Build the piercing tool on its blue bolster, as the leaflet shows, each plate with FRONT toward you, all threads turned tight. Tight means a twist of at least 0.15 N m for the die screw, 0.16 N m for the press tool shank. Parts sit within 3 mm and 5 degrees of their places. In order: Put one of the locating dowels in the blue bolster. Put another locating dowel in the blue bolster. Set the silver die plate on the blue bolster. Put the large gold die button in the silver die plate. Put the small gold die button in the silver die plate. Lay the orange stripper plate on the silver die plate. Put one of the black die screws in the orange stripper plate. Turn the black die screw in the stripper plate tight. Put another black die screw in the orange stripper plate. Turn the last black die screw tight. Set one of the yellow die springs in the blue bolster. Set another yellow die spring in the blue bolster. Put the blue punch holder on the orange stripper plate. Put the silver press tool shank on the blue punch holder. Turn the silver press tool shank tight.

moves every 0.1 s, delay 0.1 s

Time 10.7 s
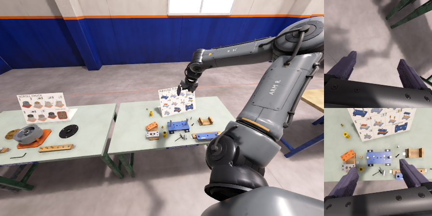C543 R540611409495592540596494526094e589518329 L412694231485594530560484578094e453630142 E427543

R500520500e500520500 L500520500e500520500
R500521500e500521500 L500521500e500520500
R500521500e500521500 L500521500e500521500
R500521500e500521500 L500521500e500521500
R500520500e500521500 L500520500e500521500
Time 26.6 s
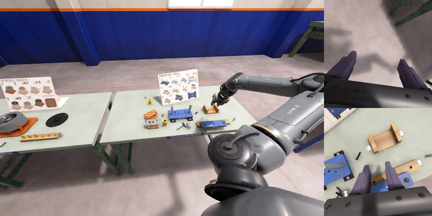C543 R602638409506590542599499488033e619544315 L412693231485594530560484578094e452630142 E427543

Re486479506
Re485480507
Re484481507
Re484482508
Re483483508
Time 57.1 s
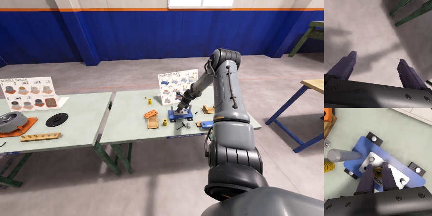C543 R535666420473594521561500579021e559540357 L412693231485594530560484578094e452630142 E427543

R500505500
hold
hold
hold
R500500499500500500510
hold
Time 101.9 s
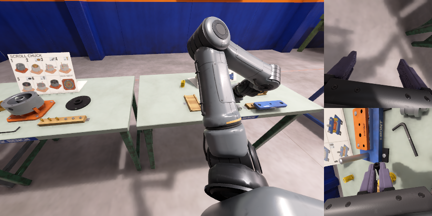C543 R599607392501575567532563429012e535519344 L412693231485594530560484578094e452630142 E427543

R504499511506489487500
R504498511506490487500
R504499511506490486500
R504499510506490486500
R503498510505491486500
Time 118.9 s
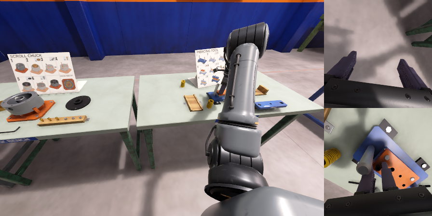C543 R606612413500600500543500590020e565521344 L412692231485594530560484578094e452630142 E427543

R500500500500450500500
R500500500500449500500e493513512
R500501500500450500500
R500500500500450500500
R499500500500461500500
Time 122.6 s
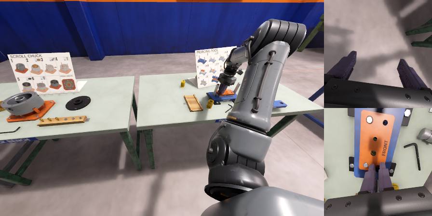C543 R606613413501600501526500404011e579519336 L412693231485594530560484578094e452630142 E427543

R500500499500551501500e510505499
R500500499500551500500
R500500499499550500500
R500500499499550501500
R500500499500551500500
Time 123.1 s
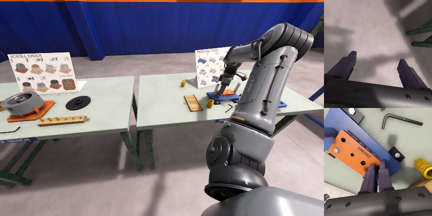C543 R606613413500600500443500418011e584521336 L412693231485594530560484578094e452630142 E427543

R500500499500551500500
R501500499500551500500
R501500499500551500500
R501500499500551500500e508510502
R501500499500551500500
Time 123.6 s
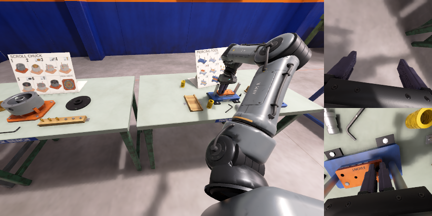C543 R606613413500600500401500512011e591529337 L412693231485594530560484578094e452630142 E427543

R501500499500550500500
R501500499500539500500
R501500499500518500500
hold
R501500499500500500500
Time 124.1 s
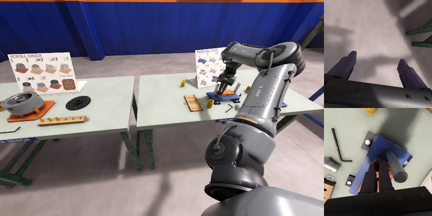C543 R606613413500600500428500570011e594533338 L412693231485594530560484578094e452630142 E427543

R501500499500500500500
hold
R501500499500499500510
R501500499500499500509
hold
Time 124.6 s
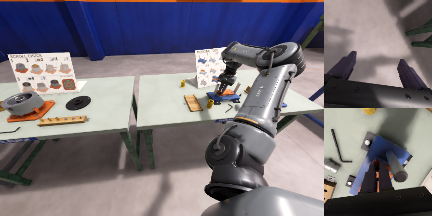C543 R606613413500600500429500570011e594533338 L412693231485594530560484578094e452630142 E427543

hold
hold
hold
R500500501500488500500
R501500501500467500500
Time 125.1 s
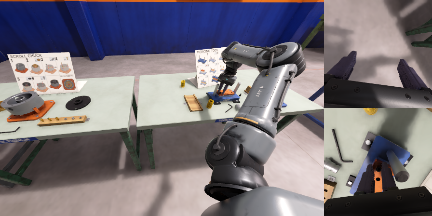C543 R606613413500600500427500568020e594533338 L412693231485594530560484578094e452630142 E427543

R501500500500453500500
R500500500500450500500e489485497
R500500500500450500500
R500500500500449500500
R500500500500449500500
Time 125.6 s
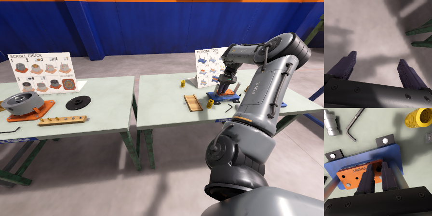C543 R606613413500600500401500486020e589527337 L412693231485594530560484578094e452630142 E427543

R500500500501449500500
R500500500501449500500
R500500500500449500500
R500499501500450500500
R500499500500450500500
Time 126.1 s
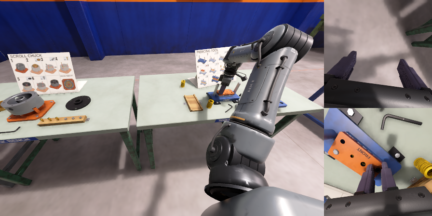C543 R606613413500600500457500409020e584522336 L412693231485594530560484578094e452630142 E427543

R500500500500450500500
R500500500500449500500
R500500500500449500500e486495502
R500500500501450500500
R500500500500450500500
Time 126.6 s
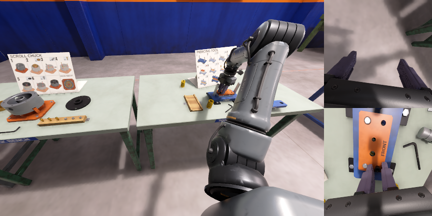C543 R606613413500600500552500414020e577518337 L412693231485594530560484578094e452630142 E427543

R500500500500450500500
R500500500500449501500
R500500500500449501500
R501500500500450500500
R500500500500450500500
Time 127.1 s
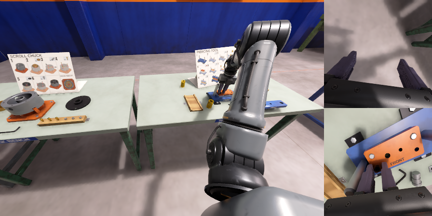C543 R606613413500600500600500495020e571518340 L412692231485594530560484578094e452630142 E427543

R500500500500449500500
R500500500500449500500
R500500500500450500500
R500500500500450501500
R500500500500449501500
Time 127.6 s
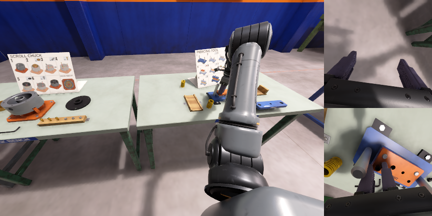C543 R606613413500600500551500586020e565521344 L412692231485594530560484578094e452630142 E427543

R500501500500450500500
R500500500500450500500e492512512
R500500501500449500500
R500500500500449500500
R500500499500450500500
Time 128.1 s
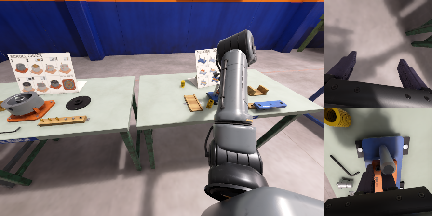C543 R606613413501600500466500594020e561527349 L412693231485594530560484578094e452630142 E427543

R500500500500461500500
R499500500499482501500
hold
R500500500500500500500
R500501500500500500480
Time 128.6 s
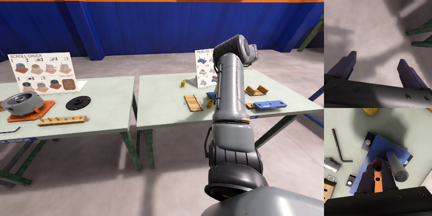C543 R606613413500600500428500570020e560530352 L412693231485594530560484578094e452630142 E427543

hold
R500500500
hold
hold
hold
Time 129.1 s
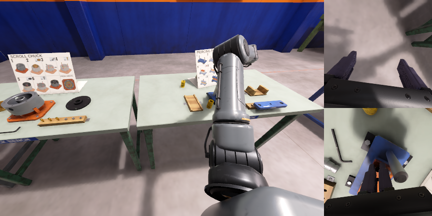C543 R606613413500600500428500570011e560530352 L412693231485594530560484578094e452630142 E427543

R501500499500512500500
R501500499500533500500
R501500499500547500500
R501500499500551500500
R501500499500551500500
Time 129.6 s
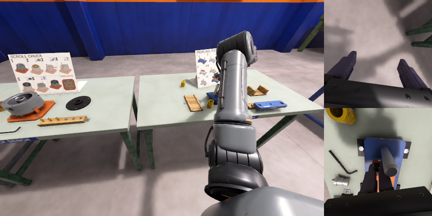C543 R606613413500600500473500596011e562527350 L412693231485594530560484578094e452630142 E427543

R501500499500551500500
R501500499500551500500
R501500499500551500500
R501500499499551500500
R501500499499551500500
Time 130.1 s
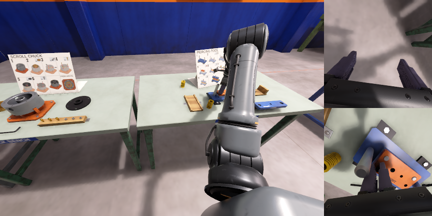C543 R606613413500600500565500576011e565522345 L412693231485594530560484578094e452630142 E427543

R501500499500551500500
R501500499500551500500
R501500499500551500500
R501500499499551500500
R501500499499551500500
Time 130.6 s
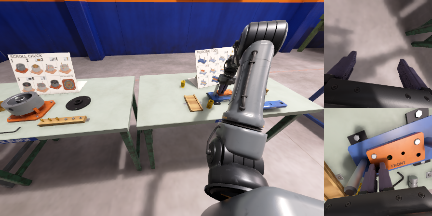C543 R606613413500600501599500488011e570518340 L412693231485594530560484578094e452630142 E427543

R501500499500551500500
R500500499500551500500
R500500499500551500500
R500500499500550500500
R500500499499550500500
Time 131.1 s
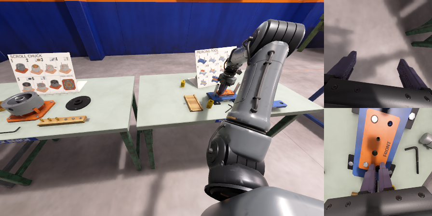C543 R606613413500600501545501411011e577518337 L412693231485594530560484578094e452630142 E427543

R500500499499551500500
R500500499500551500500e509505498
R500500499500550500500
R500500499500551500500
R500500499500551500500
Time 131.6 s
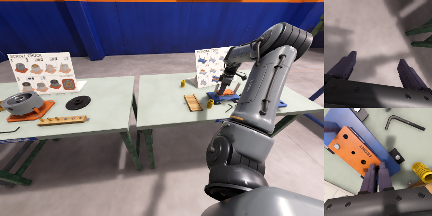C543 R606613413501600500451500413011e582521336 L412692231485594530560484578094e452630142 E427543

R500500499500550501500
R500500499500551501500
R501500500500551500500e509509502
R501500500500550500500
R501500500500551500500
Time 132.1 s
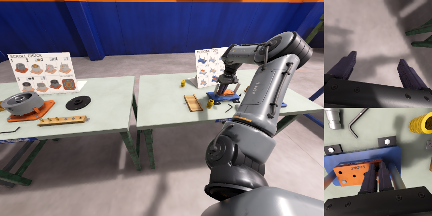C543 R606613413500600500400500492011e589526337 L412693231485594530560484578094e452630142 E427543

R501500500500551500500
R501500500500550500500
R501500499500539500500
R501500499500519500500
hold
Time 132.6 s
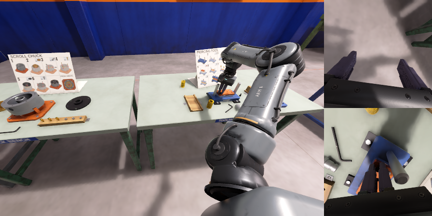C543 R606614413500600500428500569011e594533338 L412693231485594530560484578094e452630142 E427543

hold
R501500499500499500510
R501500499500499500509
hold
hold
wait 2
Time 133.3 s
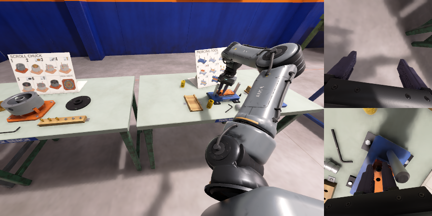C543 R606613413500600500429500570020e594533338 L412693231485594530560484578094e452630142 E427543

R499500501500496500500
R500500501500478500500e494492499
R501500500500458500500
R501500500500450500500
R500500500500449500500
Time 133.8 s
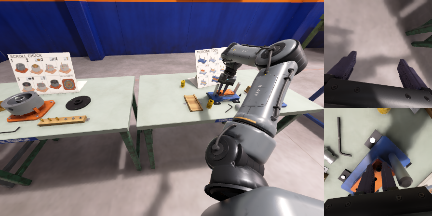C543 R606613413500600500410500543020e592530338 L412693231485594530560484578094e452630142 E427543

R500499500500450500500
R500500500500450500500
R500500500500449500500
R500500500500449500500e487488498
R500500500500449500500
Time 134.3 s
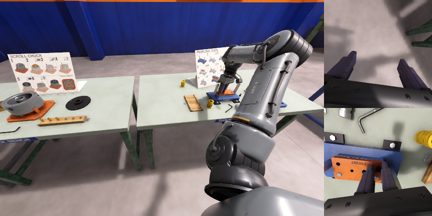C543 R606614413500600500414500449020e587524337 L412693231485594530560484578094e452630142 E427543

R500500500500450500500
R500500500500450500500
R500500500500449500500
R500500500500449500500
R500500500500449501500
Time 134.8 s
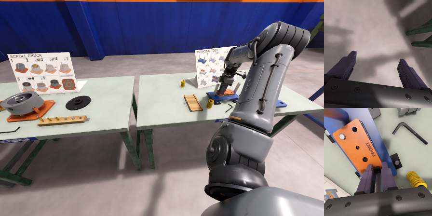C543 R606613413500600500495500400020e580520337 L412693231485594530560484578094e452630142 E427543

R500500500500450501500
R501500500501450500500
R500500500501449500500
R500500500500449500500
R500500500500450500500
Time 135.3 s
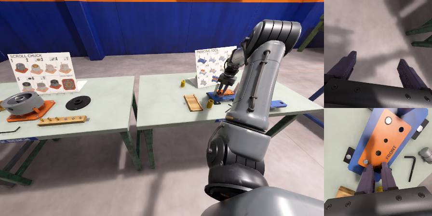C543 R606613413500600500581500441020e574518338 L412693231485594530560484578094e452630142 E427543

R500500501500450500500
R500500500500450500500
R500500500500450500500e489505509
R500499500500449501500
R500500500500449501500
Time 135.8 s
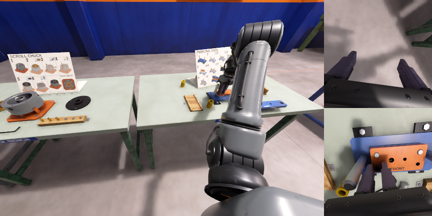C543 R606613413500600500594500533020e568519342 L412693231485594530560484578094e452630142 E427543

R500500500500450500500
R500500500500450500500
R500500500500449500500
R500500500500449500500
R500500500500450500500
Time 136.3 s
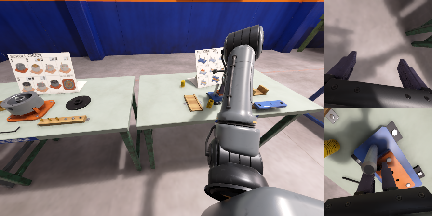C543 R606613413500600500524500597020e563523346 L412693231485594530560484578094e452630142 E427543

R500500500500449500500
R500500500500449501500
R499500500499453501500
R500501500499472500500
R500500500500491500500
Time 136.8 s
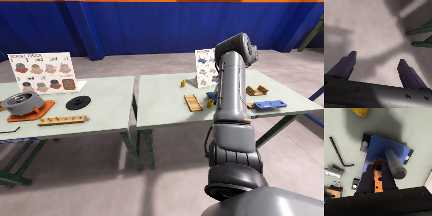C543 R606613413500600500434500575020e561529351 L412693231485594530560484578094e452630142 E427543

hold
R500500500500500500480
hold
hold
hold
hold
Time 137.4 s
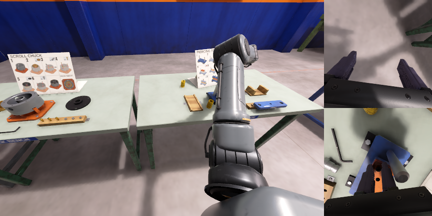C543 R606613413500600500428500570011e560530351 L412693231485594530560484578094e452630142 E427543

hold
R501500499500504500500
R501500499500522500500
R501500499500542499500
R501500499500550500500
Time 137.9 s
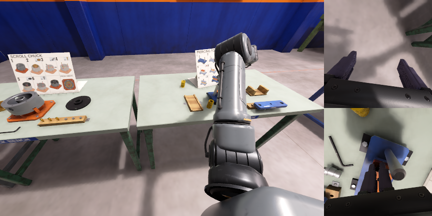C543 R606613413500600500446500584011e561529351 L412693231485594530560484578094e452630142 E427543

R501500499500551500500
R501500499500551500500
R501500499500551500500
R501500499500551500500
R501500499500551500500
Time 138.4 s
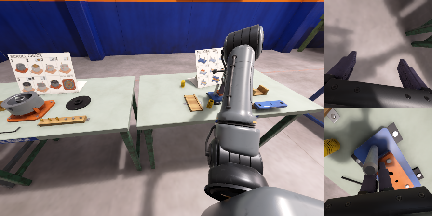C543 R606613413500600500540500592011e564523346 L412693231485594530560484578094e452630142 E427543

R501500499500551500500
R501500499500551500500
R501500499500551500500
R501500499500551500500
R501500499500551500500
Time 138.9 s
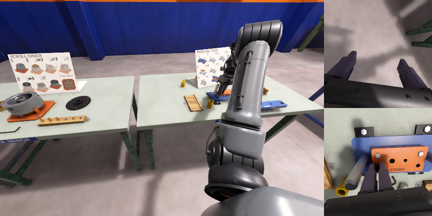C543 R606613413500600500598500517011e569519341 L412693231485594530560484578094e452630142 E427543

R501500499500551500500
R501500499500551500500
R501500499500551500500
R501500499500551500500
R501500499500551500500e509502497
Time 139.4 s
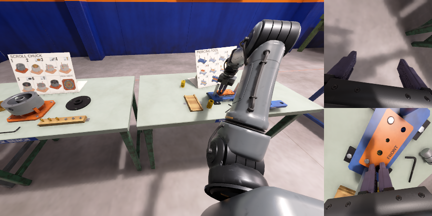C543 R606613413500600500569500428011e575518338 L412693231485594530560484578094e452630142 E427543

R501500499500551500500
R501500499500551500500
R501500499500550500500
R501500499500550500500
R501500499500551500500
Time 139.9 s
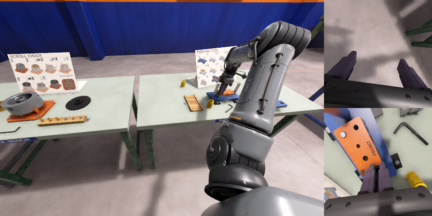C543 R606613413500600500478500402011e581520336 L412692231485594530560484578094e452630142 E427543

R501500499500551500500
R501500499500551501500e510507500
R501501499500551501500
R501501499500551500500
R501501499500551500500
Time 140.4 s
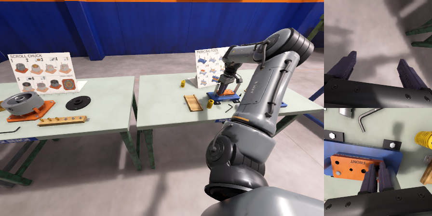C543 R606613413500600500407500464011e587524336 L412692231485594530560484578094e452630142 E427543

R501501499500551500500
R501501499499547500500
R501501499499529500500
R501500499500510500500
hold
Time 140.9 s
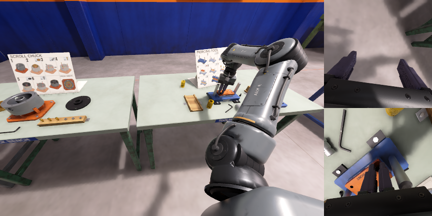C543 R606614413500600500407500537011e592530338 L412693231485594530560484578094e452630142 E427543

hold
R501500499500499500510
R501500499500499500509
hold
hold
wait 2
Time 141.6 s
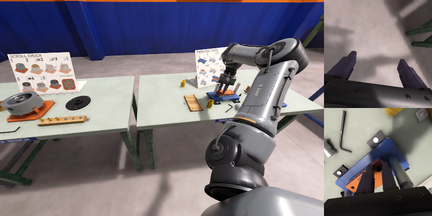C543 R606614413500600500407500538020e592530338 L412693231485594530560484578094e452630142 E427543

R500500501500497500500
R500500501500481500500
R500500500500463500500
R500500500500456500500e490487498
R500500500500455500500
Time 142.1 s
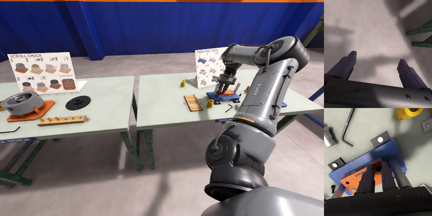C543 R606614413500600500400500509020e591528337 L412693231485594530560484578094e452630142 E427543

R500500500500455500500
R500500500500458500500
R500499500500474500500
R500500500500492500500
R500500500501499500500
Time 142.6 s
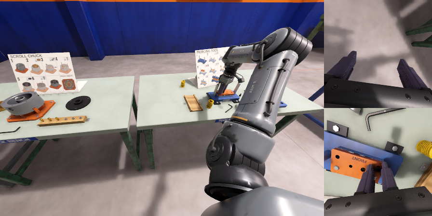C543 R606614413500600499421500439020e586523337 L412693231485594530560484578094e452630142 E427543

R500500500501500500480
hold
hold
hold
hold
